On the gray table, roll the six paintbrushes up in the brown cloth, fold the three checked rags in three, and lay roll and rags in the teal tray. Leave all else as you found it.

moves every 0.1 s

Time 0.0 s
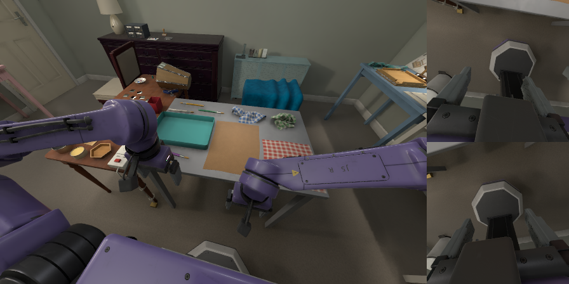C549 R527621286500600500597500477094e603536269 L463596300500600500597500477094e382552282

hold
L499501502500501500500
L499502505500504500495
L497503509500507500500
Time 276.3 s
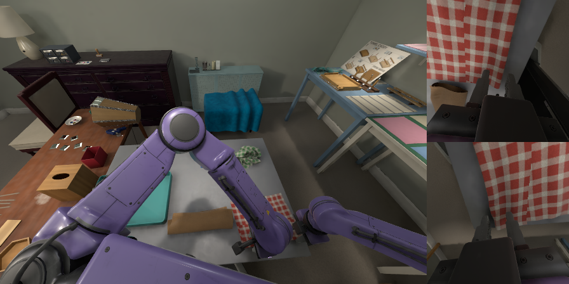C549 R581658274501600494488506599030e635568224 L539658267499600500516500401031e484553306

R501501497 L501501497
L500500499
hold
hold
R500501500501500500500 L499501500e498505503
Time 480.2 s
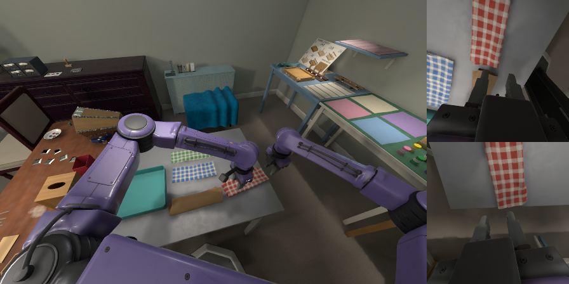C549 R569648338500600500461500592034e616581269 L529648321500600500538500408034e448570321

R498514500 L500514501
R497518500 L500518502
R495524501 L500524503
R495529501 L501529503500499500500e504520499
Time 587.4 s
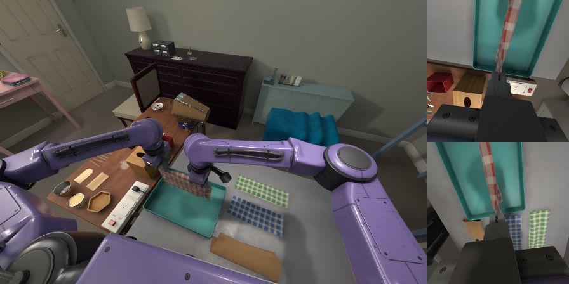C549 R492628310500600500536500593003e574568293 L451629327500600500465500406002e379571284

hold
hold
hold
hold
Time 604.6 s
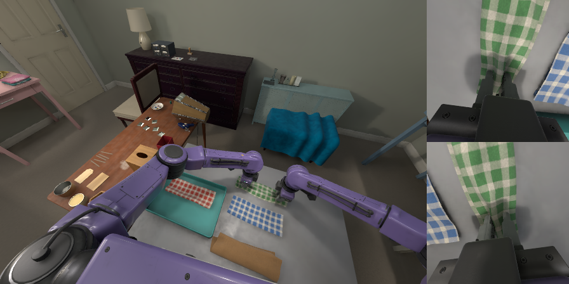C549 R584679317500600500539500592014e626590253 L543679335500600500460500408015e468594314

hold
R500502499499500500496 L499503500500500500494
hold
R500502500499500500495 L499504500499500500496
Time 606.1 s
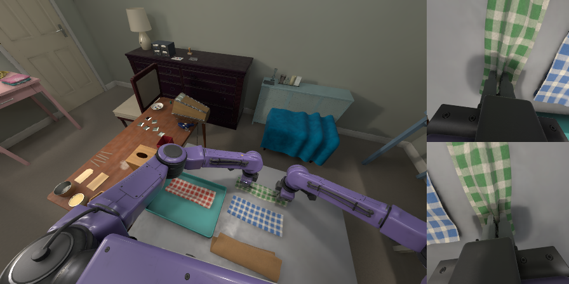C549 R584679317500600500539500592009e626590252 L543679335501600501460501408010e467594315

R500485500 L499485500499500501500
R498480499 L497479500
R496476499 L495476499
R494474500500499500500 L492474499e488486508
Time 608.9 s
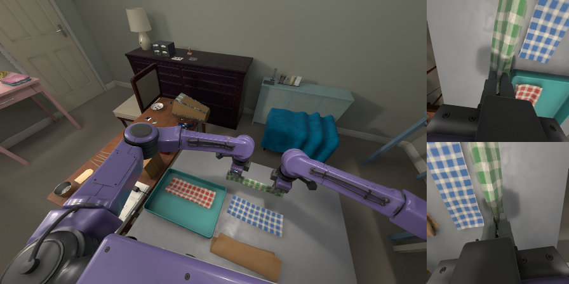C549 R569653316500600500538500593009e626581257 L528653333500600500462500408010e447578321

R464498501 L463497500
R460497501 L460497500e463496499
R459497501501499500500 L459496501e462497497
R459497501 L458497501499499501500e462498495
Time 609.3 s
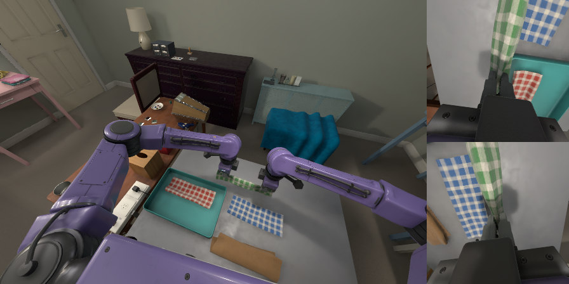C549 R556651316500600500538500593009e620581265 L514651333500600500462500407010e434575321

R460496501 L459496501e463497493
R460497501 L459497500e463498491
R460497501 L459497500
R459498500500499500500 L459498499
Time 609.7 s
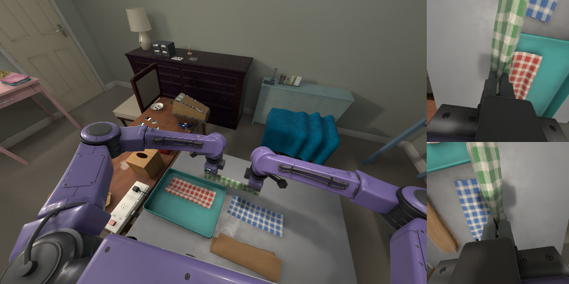C549 R542651317500600500537500593009e612581274 L500651334500600500463500407010e420575318

R459498499 L459498498500499500500
R459499497e472503521 L459499497
R460501495 L459501495
R460502494500499501500 L460502493e465504479
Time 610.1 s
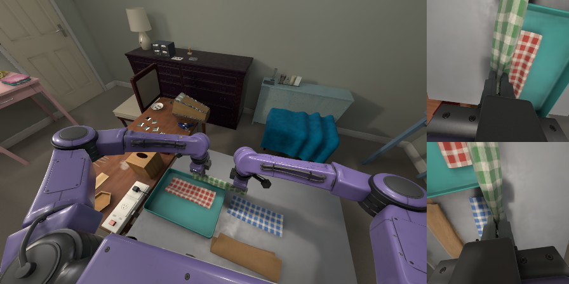C549 R530651316501600500536500593009e603581281 L488651333500600500464500407010e407574312

R460503492 L460503492500499501500
R461503492 L460503491
R461503491e469504514 L460504491
R461503492 L460504491
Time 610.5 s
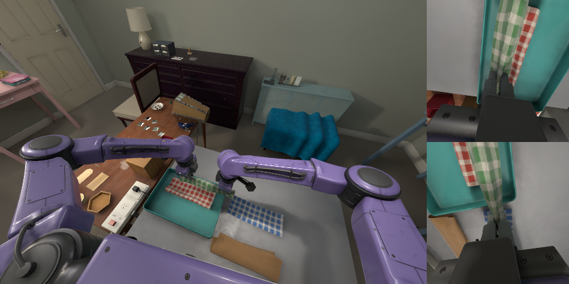C549 R514651313500600500536500593009e592582287 L472651330500600500464500407010e395574304

R461504491500499500500 L460504491
R461504491e465503511 L460504490
R461505491e465505509 L461505491500499500500
R463510492e468509506 L463511491
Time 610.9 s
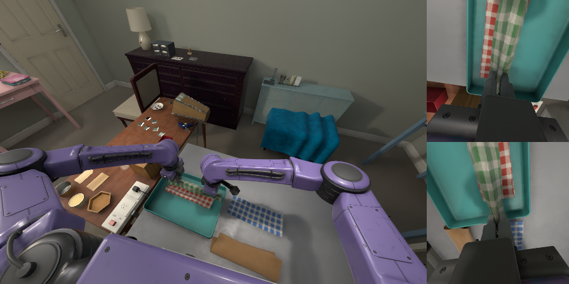C549 R500653310500600500535500594009e580583291 L458653326500600500465500406010e385575292

R468516492e469512504 L468517491
R478522494e478514501 L478522493
R489525496e487514499 L488524496500500501500
R497522498e494513498 L496522498
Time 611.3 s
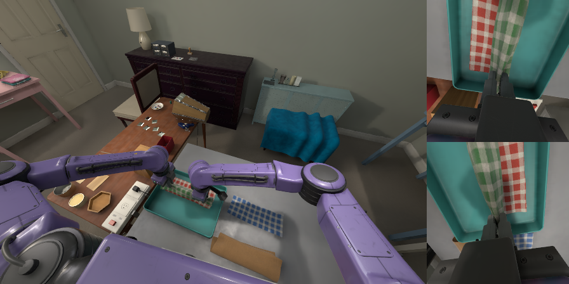C549 R492659308501600500535500594009e572588292 L449659324500600500465500406010e381576285

R500517499e497511498 L500517499
R501510500 L500510500
L500504500
hold
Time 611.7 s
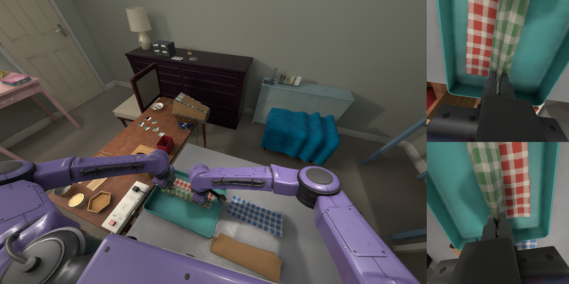C549 R491664308500600500535500594009e571590291 L449664324500600500465500406010e381577286

hold
hold
R501501501 L500501501
R501503502 L501503501
R501505503 L501505503
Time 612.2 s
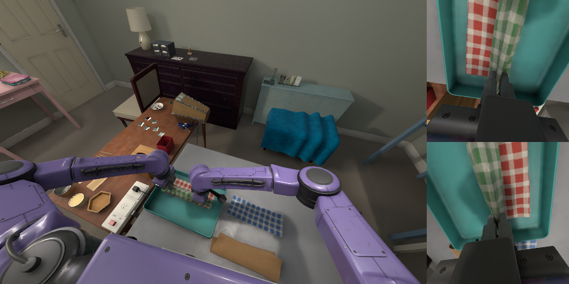C549 R491665308500600500535500594009e571591291 L449665324500600500465500406010e381577287

R502507504 L502507504
R503509506 L503508506
R504510508 L504509507
R504510510 L504509509
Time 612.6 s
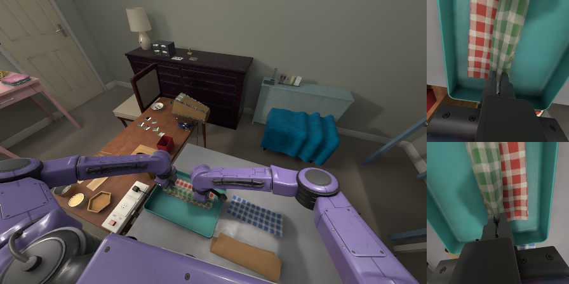C549 R492668310500600500535500594009e571592291 L450668326500600500465500406010e383578289

R504508510 L504508511
R505507512e500507498 L505508512
R505507512 L505507512
R505508512 L505508512
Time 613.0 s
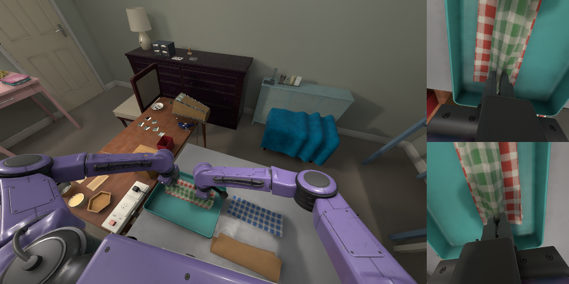C549 R493671314500600500535500594009e571594290 L451671330500600500465499406010e386579293

R504509510 L504508511
R502509506 L502509506
R501508502 L500508501
R500507499 L499507498
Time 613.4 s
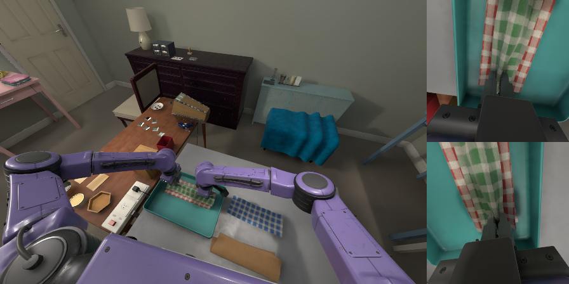C549 R494674317500600500535500594009e570595289 L452674332500600500465499406010e388580295

R499505497 L499505498
hold
hold
hold
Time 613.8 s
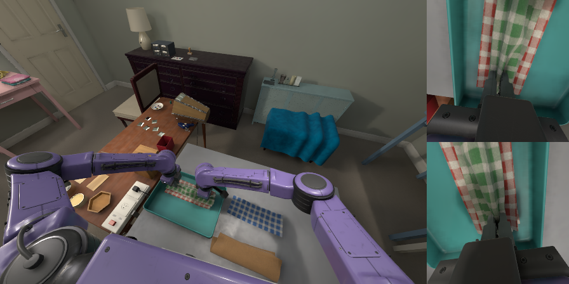C549 R494675316500600500535500594009e570596289 L452675332500600500465500406010e388580296

R500501499 L500500499
R500501498 L500500498
R499500497 L499500497
R499500496 L498499496
R498500495 L498499495500501499500
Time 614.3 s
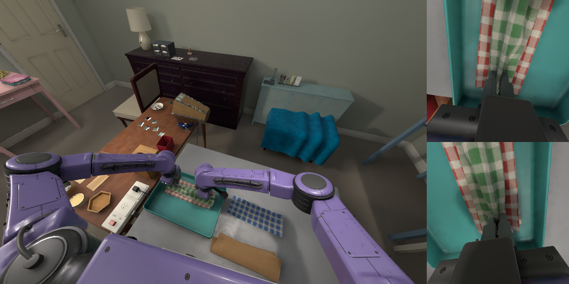C549 R494675315500600500535500594009e570596289 L451675331500600500465500406010e387580295

R498501494 L498500494
R498502494 L498502494
R499502495 L498503495
R499502497 L498503496
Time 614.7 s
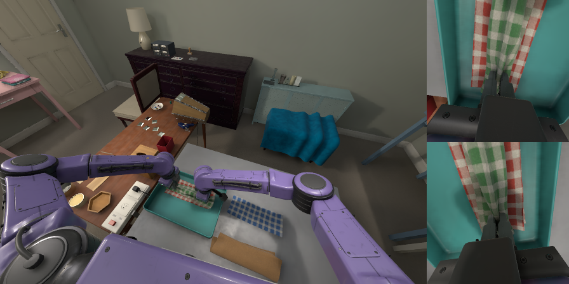C549 R493675313500600500535500594009e570596289 L451675329501600500465500407010e386580294

R499502498e501504498
hold
hold
hold
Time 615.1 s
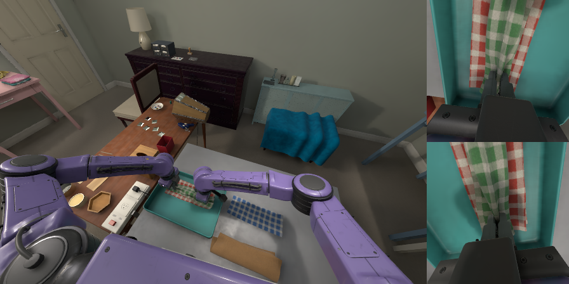C549 R493676313500600500535500594009e570597289 L451676328501600500465500406010e386580293

L500501500500500500490
R501502501 L501502501
R501503502 L501502502
R502504503 L501502503
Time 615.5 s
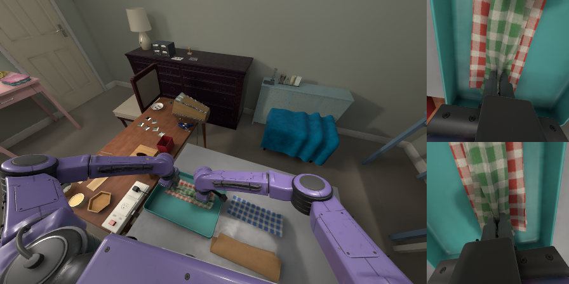C549 R493677313500600500535500594009e570597289 L451676329501600500465500407009e386580294

R502503504 L501502504
hold
R501500502500500500507 L500501502501500500510
L500501502501500500507
